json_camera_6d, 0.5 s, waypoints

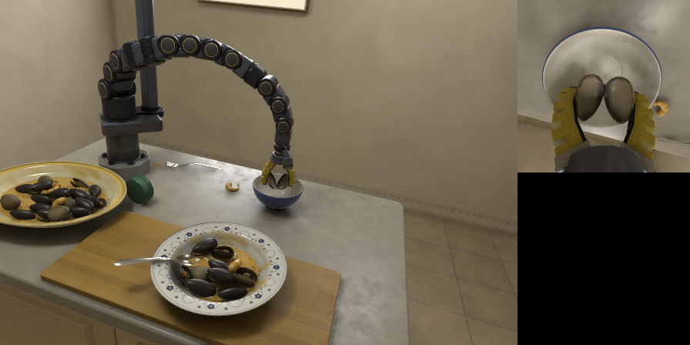R 56 23 1026, -8 89 45, -100 -7 -4, 58. Camera 558, 8 -89 -45
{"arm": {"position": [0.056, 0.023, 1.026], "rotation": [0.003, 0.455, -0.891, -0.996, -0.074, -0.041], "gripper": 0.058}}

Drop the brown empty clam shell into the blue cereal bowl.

{"arm": {"position": [0.053, 0.058, 1.043], "rotation": [0.003, 0.454, -0.891, -0.997, -0.071, -0.040], "gripper": 0.073}}
